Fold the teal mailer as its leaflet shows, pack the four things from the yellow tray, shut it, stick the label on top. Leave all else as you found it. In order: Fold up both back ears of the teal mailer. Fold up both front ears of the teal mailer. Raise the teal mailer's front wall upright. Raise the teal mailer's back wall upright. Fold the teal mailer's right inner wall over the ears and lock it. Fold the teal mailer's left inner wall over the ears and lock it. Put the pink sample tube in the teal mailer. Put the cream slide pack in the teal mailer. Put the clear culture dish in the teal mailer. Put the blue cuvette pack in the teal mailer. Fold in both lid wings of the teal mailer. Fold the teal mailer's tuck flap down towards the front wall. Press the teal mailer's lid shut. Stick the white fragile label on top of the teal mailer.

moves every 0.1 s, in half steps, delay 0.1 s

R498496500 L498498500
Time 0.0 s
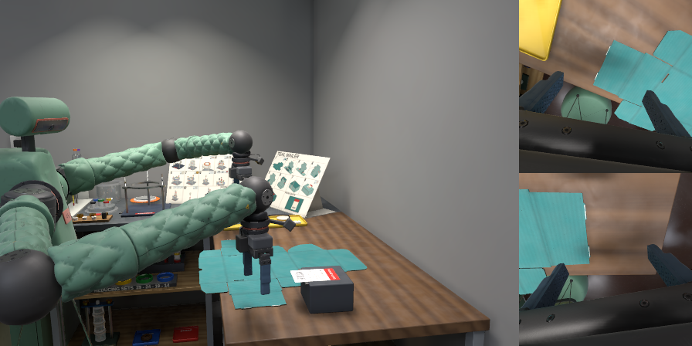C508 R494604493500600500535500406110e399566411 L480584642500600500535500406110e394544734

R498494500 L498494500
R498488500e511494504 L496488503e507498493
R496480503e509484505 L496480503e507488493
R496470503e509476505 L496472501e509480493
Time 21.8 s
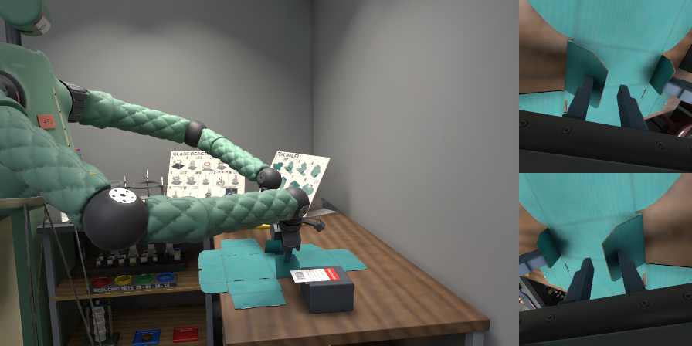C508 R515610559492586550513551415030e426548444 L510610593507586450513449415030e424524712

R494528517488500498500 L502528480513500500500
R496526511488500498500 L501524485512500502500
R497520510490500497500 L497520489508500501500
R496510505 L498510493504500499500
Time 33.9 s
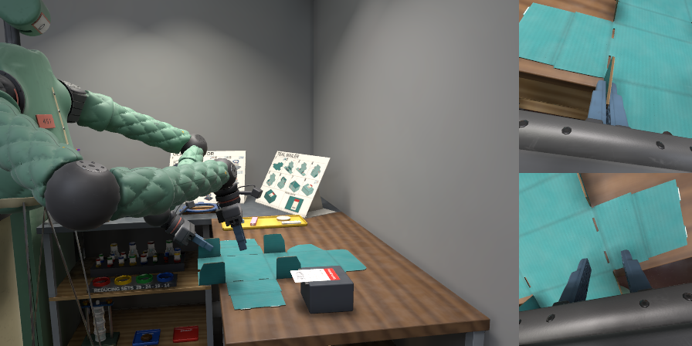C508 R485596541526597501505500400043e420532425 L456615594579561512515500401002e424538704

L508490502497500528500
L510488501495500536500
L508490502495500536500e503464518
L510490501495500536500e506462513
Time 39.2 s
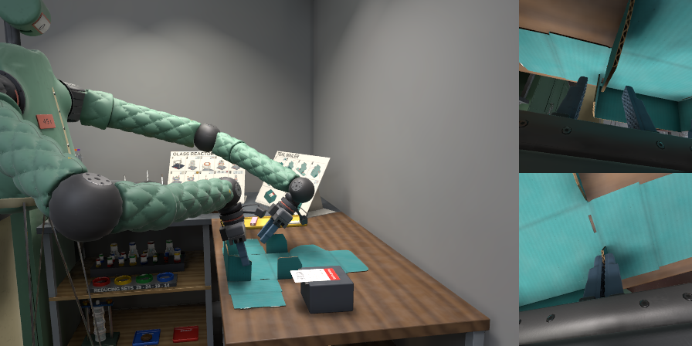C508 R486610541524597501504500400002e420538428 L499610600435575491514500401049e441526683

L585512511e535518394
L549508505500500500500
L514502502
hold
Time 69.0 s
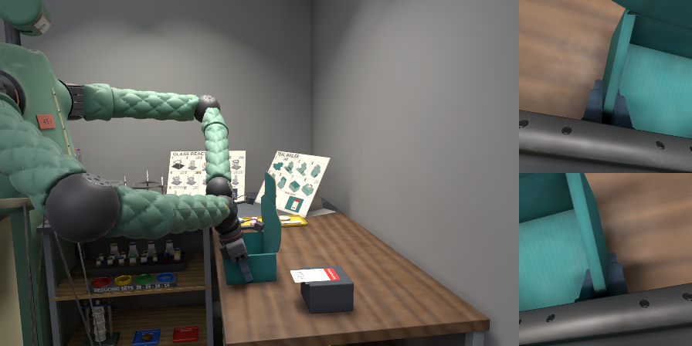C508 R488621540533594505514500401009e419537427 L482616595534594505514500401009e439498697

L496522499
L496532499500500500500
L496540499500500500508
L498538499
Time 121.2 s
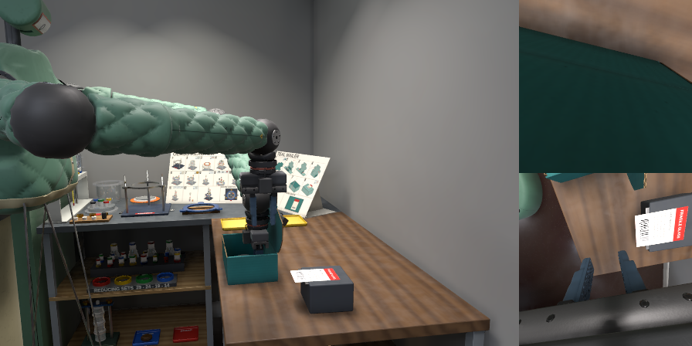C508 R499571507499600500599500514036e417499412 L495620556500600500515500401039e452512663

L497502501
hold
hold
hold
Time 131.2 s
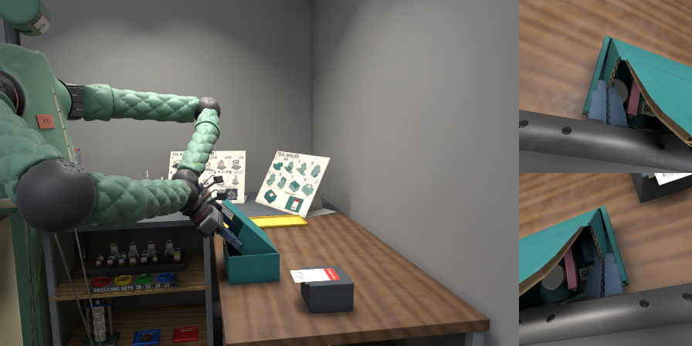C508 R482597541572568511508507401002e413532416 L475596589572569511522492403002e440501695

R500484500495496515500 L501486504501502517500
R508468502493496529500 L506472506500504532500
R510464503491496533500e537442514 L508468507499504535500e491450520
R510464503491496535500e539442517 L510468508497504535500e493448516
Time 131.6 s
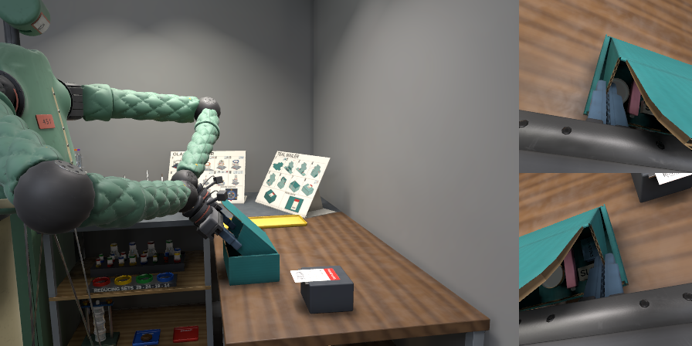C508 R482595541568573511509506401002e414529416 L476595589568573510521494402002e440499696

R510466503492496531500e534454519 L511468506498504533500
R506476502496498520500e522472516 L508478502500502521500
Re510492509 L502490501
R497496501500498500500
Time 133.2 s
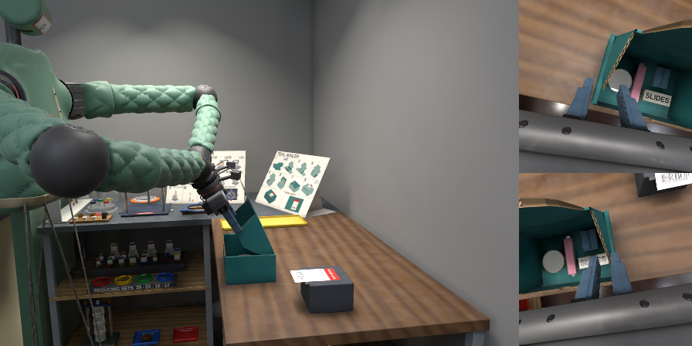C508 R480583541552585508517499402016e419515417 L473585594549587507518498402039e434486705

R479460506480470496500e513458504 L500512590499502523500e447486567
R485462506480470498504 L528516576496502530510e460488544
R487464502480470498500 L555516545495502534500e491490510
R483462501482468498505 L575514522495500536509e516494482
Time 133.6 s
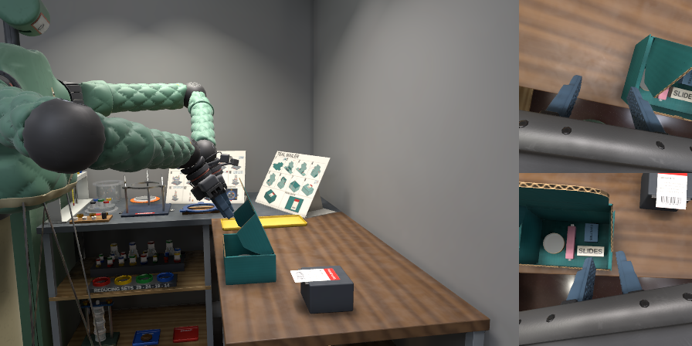C508 R475573541553585508538485409030e420506415 L472586613535593505515500401065e422483720

R481464500482470498500 L580512507495500534500e533504462
R481462500482470498503 L581510503495500534509e540516454
R482462505480468498500 L580512505495500536500e548526444
R487464508480468498500 L579512503495500536506e550530438
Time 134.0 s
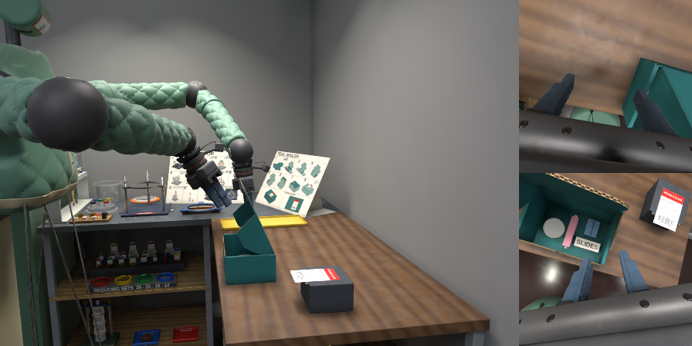C508 R472565542552585508558472424038e421497415 L490590616509600501515500401083e426482715

R491466514482468498500 L573512488495500534500e560540421
R496474518482470498504 L564514466495500534500e561546410
R504474520484470499500 L544510436496500530500e563544396
R505480523483468501500 L527512412495500528500e562550388
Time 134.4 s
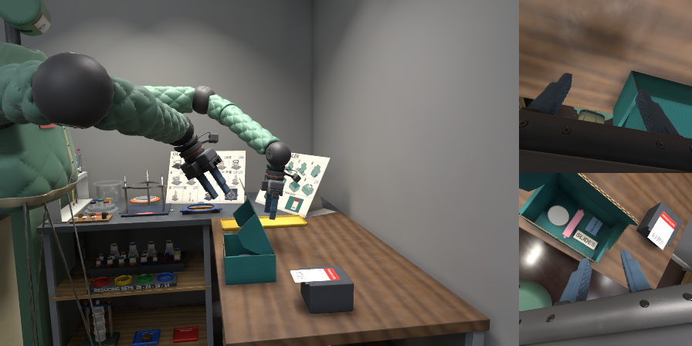C508 R470558545552585508574461445042e423488418 L507593614481598497515500401089e437489701

R508480526481468500500 L518510401496500526500e557552382
R510480528481470500500 L514510399496500524500e549556381
R512478529483470501500 L508512404498500520500e543554381
R511482531482468503503 L502524404499500516500e534554383
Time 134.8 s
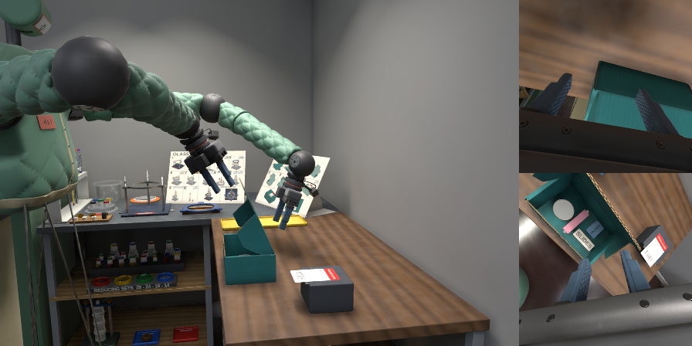C508 R473555550549587508584455470042e428481424 L513596593461592494515500401089e448497679

R512482529480468502500 L495532406499500508500e526552393
R512482529481470500500 L487536418499500502500e518548411
R511482531483470501500 L488522452
R511482531483470501500 L494506485
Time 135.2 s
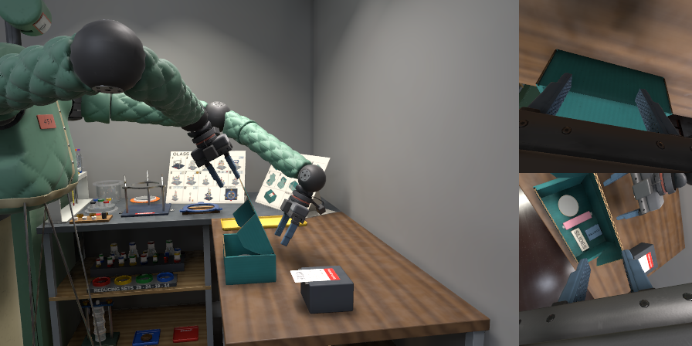C508 R476551556546588508589454497045e433474432 L512604573453588493515501401089e454506660

R506486521489482501500
hold
hold
L498496499
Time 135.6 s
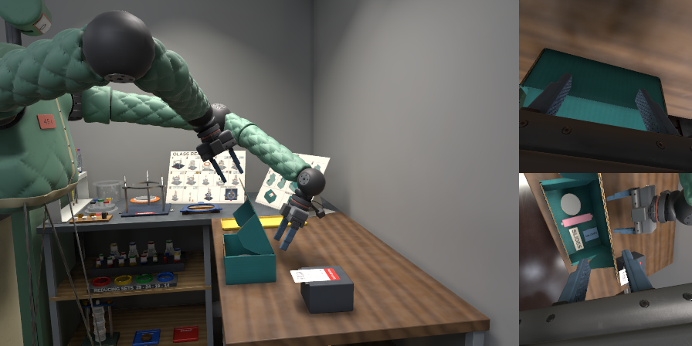C508 R478549561544589507588455514045e435470436 L512605571454588493515500401089e454507658

R498498499
hold
R497498503 L499496504
R498498506 L498496506
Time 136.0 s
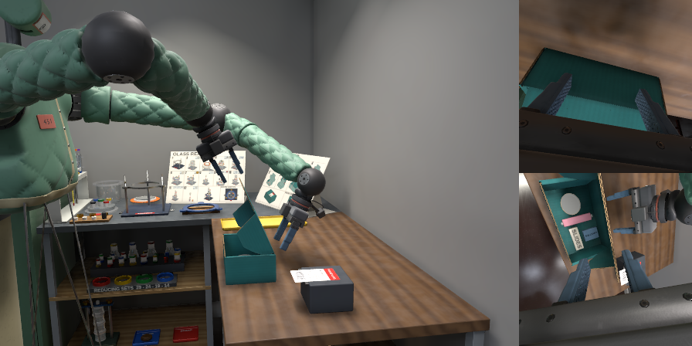C508 R478549560544589507588455513045e435470436 L512605570454588493515500401089e454506658

hold
R497498503
hold
hold
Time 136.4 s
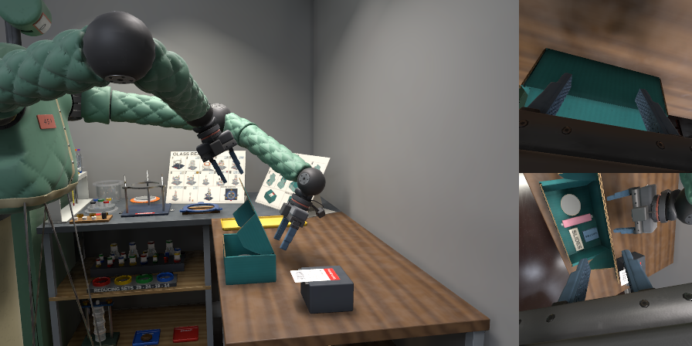C508 R478550561544589507588455513045e435470436 L512604571454588493515500401089e454506659

R518514504498504506500 L490504497500502500500
R536532505498508512500 L481510494500504500500
R536544505 L479512493500506500500
R526546504 L480510496500506500500
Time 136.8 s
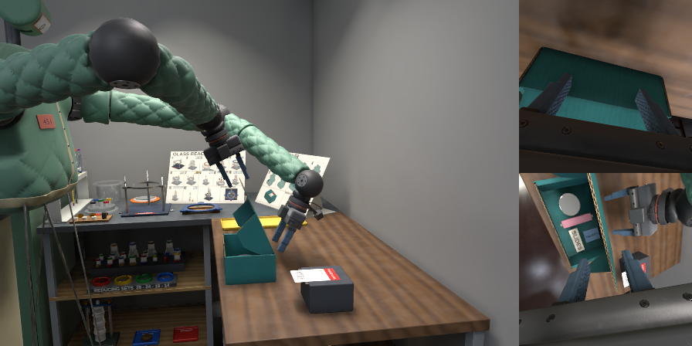C508 R483554561540592505591460510045e437472439 L509606570454588494513500401089e454507658

R511530504500500500500 L486504498
L492498499
hold
R496496501500500500460
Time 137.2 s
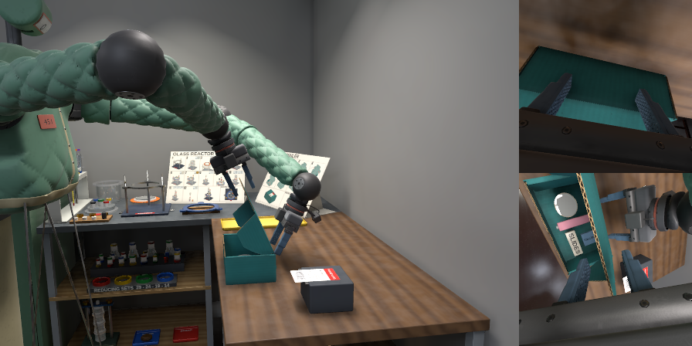C508 R486560561539592505591460510045e438477440 L507608569453588495511500401089e454508659

R497498501500500500460
R499498502500500500460
R499498502500500500478
hold
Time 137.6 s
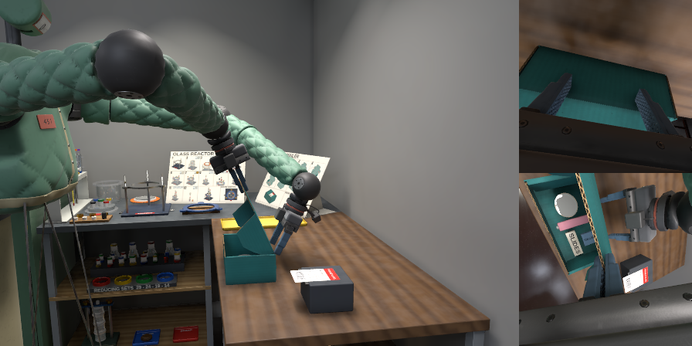C508 R486560562539592505591460510003e438477440 L507608569453588495511500401089e454508658

hold
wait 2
R491500501501500484500e501506498
R485504499504500470500
R484506499504500463500
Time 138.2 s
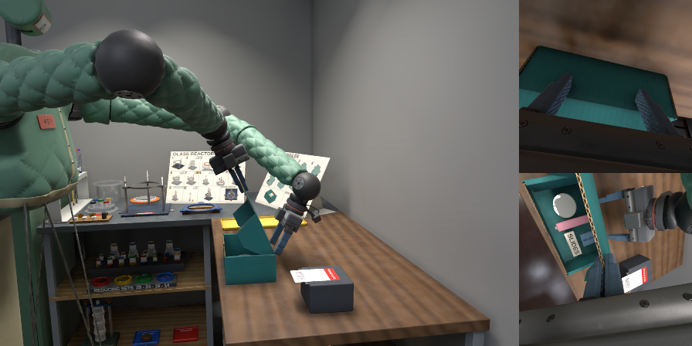C508 R486560561544590505589456510002e438477440 L507608569453588495511500401089e454508658

R484508499504500463500
R483510501504500463500
R485510501504500463500
R487512502504500461500e505544504 Le502514480
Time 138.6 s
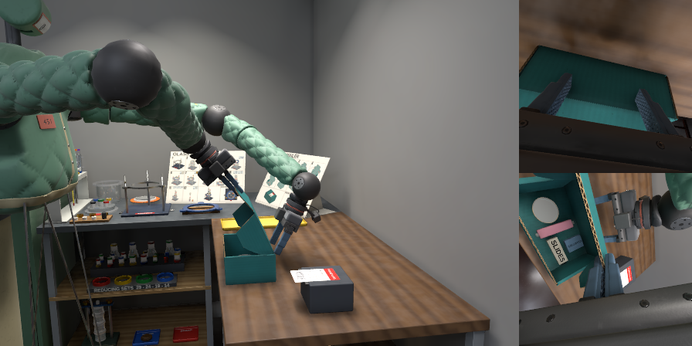C508 R482562561567574508574433508002e437482438 L507607569453588495511500401089e454508658

R487512500504500463500e506544508
R487512500504500463500e504548508 Le502516482
R489514501504500463500
R489514501504500463500
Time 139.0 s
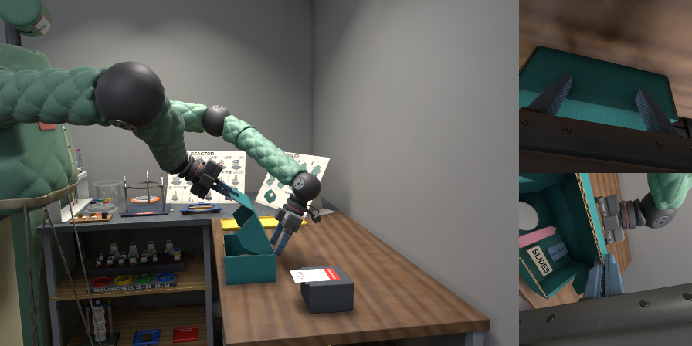C508 R480565561585552510551414505002e438492439 L507608569453588495511500401089e454508658

R489514501504500463500
R491514501503500465500e505548516
R493516502503500465500e508542521
R496516501504500463500e506544521
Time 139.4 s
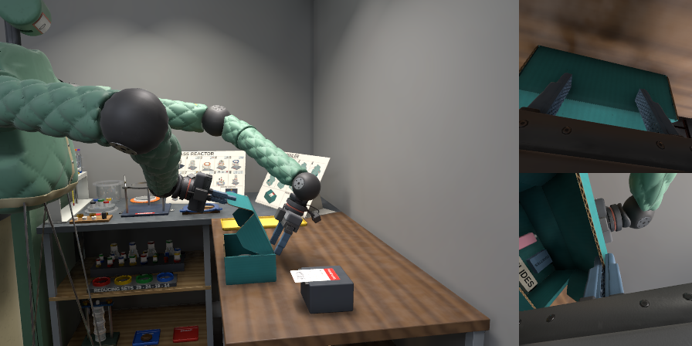C508 R479568561596526511525403503002e439502441 L507608569453588495511500401089e454508658

R496516501504500463500e494568511
R495516503504500463500e479594493
R496516501504500463500e471600491
R496516499504500463500e473588498
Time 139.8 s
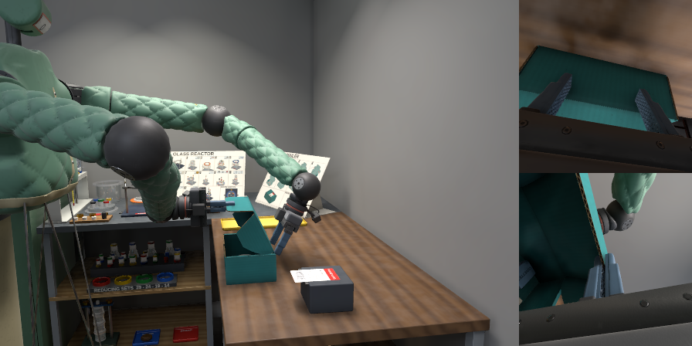C508 R478571561599497512497400500002e438517443 L507608569453588495511500401089e454508658

R498516499504502468500e475580500
R500516500502502480500e480558502
R500518500499502497512
R498524499497502516500
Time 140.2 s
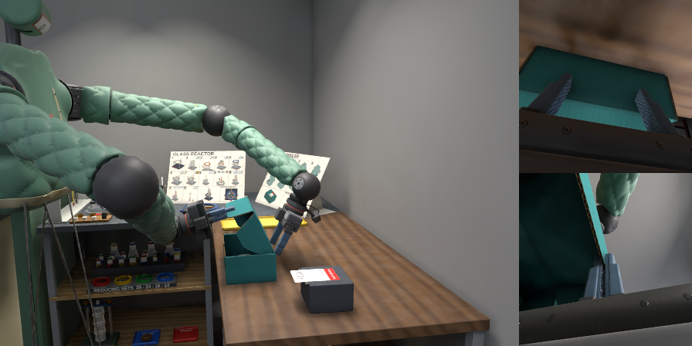C508 R478574561596473511474404497002e433532443 L507608569453588495511500401089e454508658

R498530499497502528524
R500534500496500537500
R496534501496500539511e497492489
R492536499496500539500e499490491
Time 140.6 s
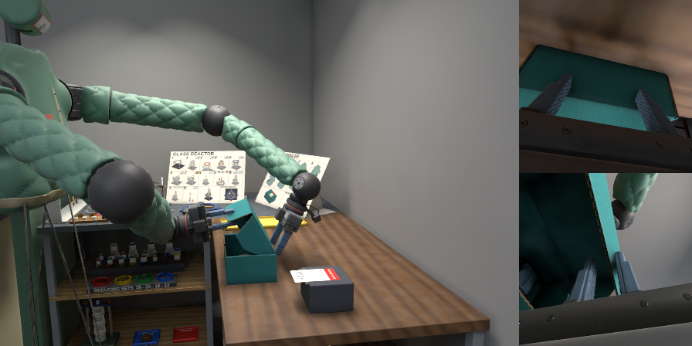C508 R478580561599490512490401499027e431533441 L507608569453588495511500401089e454508658

R487534500496500539507e497492491
R485532499495500536500e497492491
R483530501495500536500e498492493
R484530499496500539500e500486494
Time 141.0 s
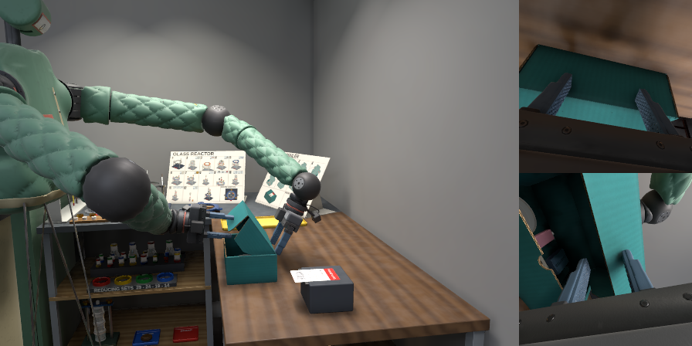C508 R476588560598518511518402502046e430532438 L507607569453588495511500401089e454508658

R483530501496500539500
R481530500496500532500
R481530500495500528500
R485528499499500516500
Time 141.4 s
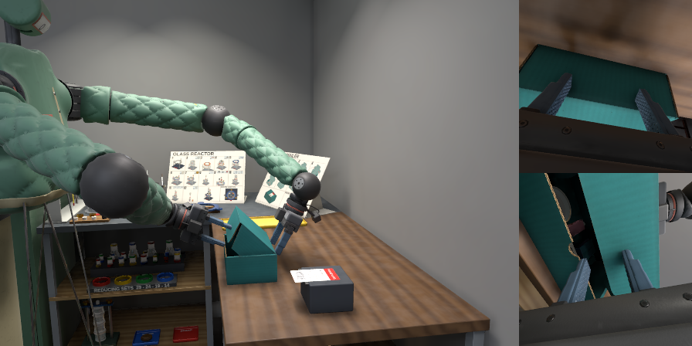C508 R472595560589543510543410505046e430530436 L507608569453588495511500401089e454508658

R487528500500500506500e499510504
R485530499e499514508
R487530500
R491520501
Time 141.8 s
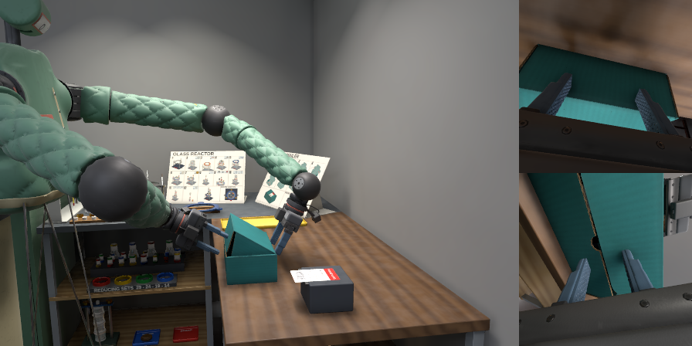C508 R468601560586550510550413505046e429532437 L507607569453588495511500401089e454508658

hold
hold
hold
R502494501
R502490501
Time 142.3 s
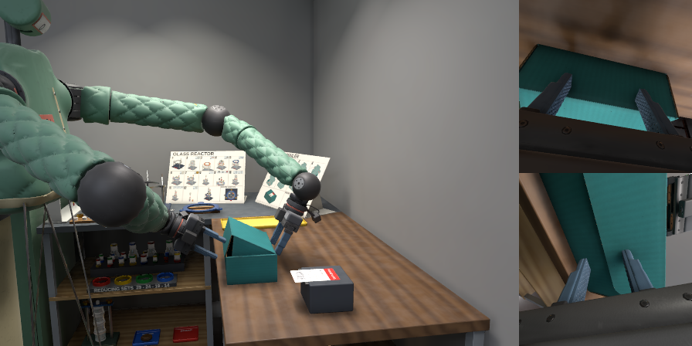C508 R467604559586550510550413505046e428534437 L507608569453588495511500401089e454508658

R506486502
R510482503
R514482502
R514488502
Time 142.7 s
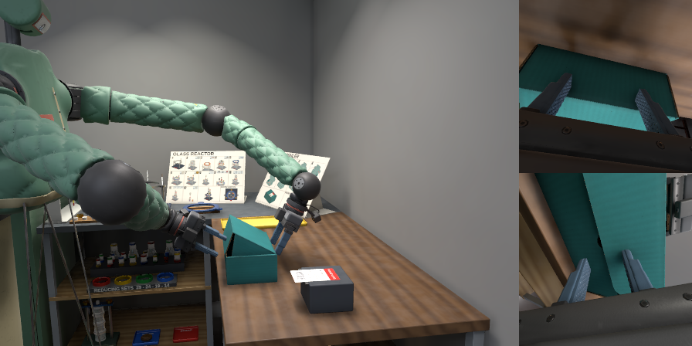C508 R468602559586550510550414505045e429532436 L507607569453588495511500401089e454508658

R514494502
R511496504
R508498502
hold
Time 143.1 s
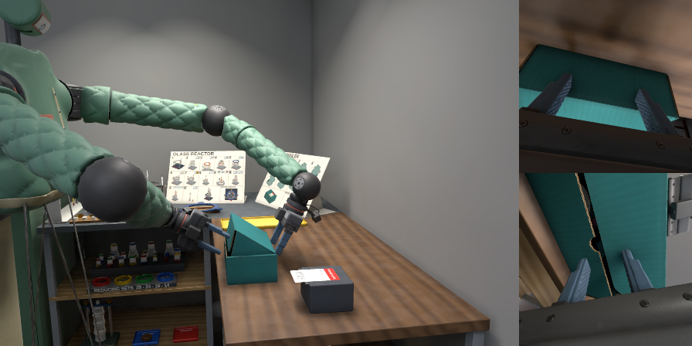C508 R470601560586550510550414505045e429531436 L508607569454588495511500401089e454508658

hold
R504502501
R506506502
R502512501e504500508
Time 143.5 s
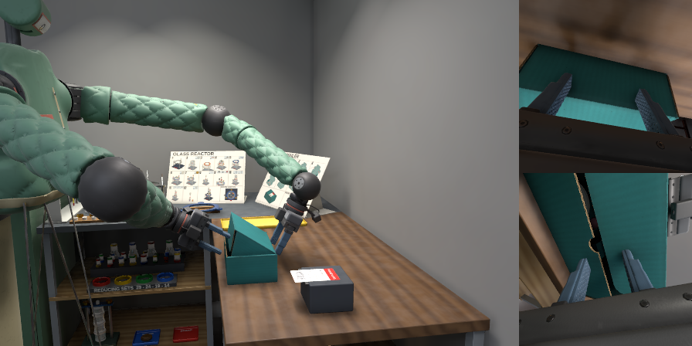C508 R470601560586550510550413505046e429531436 L508607569454588495511500401089e454508658

R497516501
R494520500
R491522501
R496514501
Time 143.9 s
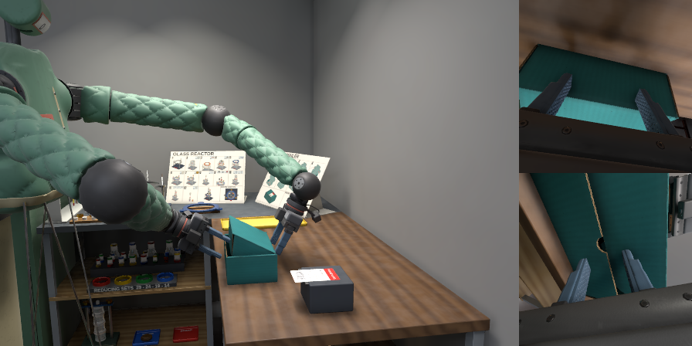C508 R470605560586550510550413505046e429533437 L508607569454588495511500401089e454508658

hold
hold
hold
L501458504e502486492
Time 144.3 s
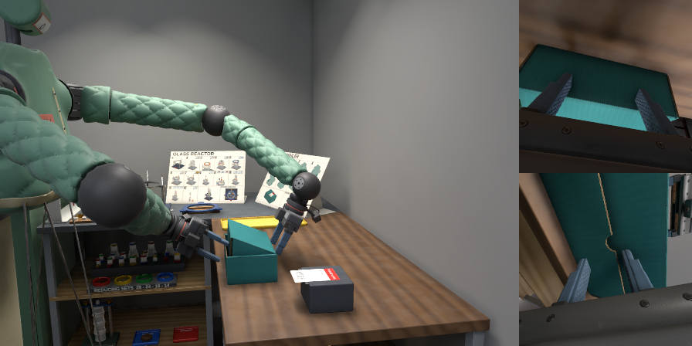C508 R469607560586550510550413505046e428534437 L508607569454588495511500401089e454508658

L500420506498502499500e503460505
L476416503500502494500
R499496502 L442432496502500488500
L424444494501500485500
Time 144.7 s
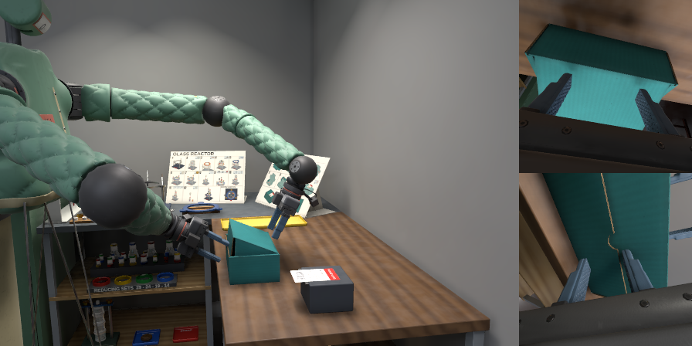C508 R469607560586550510550413505045e428534437 L504594569457590495511500401089e454499663

L418454492501500484500e490460537
L416480492502500482500e493466527
R493496496 L419506490503500478500
R468484477 L435538494503500472500
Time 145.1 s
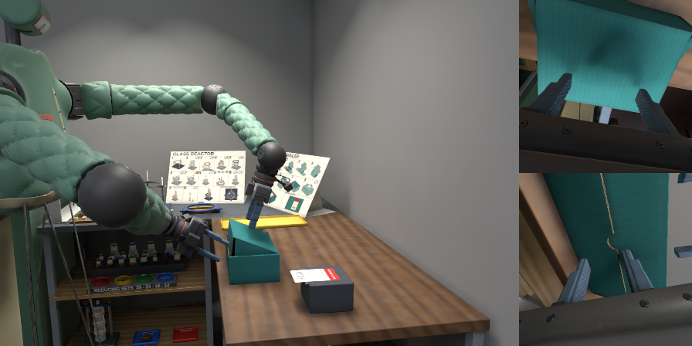C508 R469606560586550510550413505045e428534437 L486587567470595497511500401089e451488674

R445472455499500497497e476486457 L457558497504500470500
R455472426499500496500e461472433 L472556497503500472500
R480474405500500494500e446464415 L484542497502500475500
R493478393500500494500e434456405 L492534499502500482500
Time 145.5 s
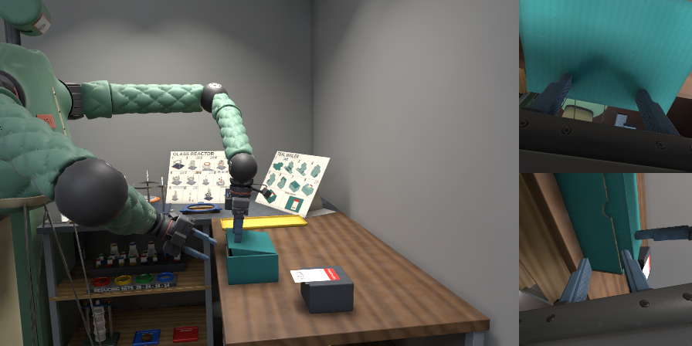C508 R461602547587548510548413506042e423531428 L478598566491600499511500401089e450487676

R498480396500500494500e430458410 L496526501502500486500
R508482397501500492500e427456415 L497514501
R521484404501500492495e429460426
R548490419501502490500e449468450
